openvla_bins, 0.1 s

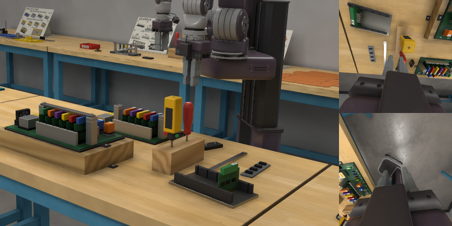R -36 -300 2370, -4 97 24, 59 -17 79, 40. L 64 -95 1531, -6 97 25, -75 -21 63, 16. Base. Camera 1415, 4 -97 -24

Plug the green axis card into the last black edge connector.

128 128 128 128 128 128 108 138 135 111 127 129 128 43 128 128 128
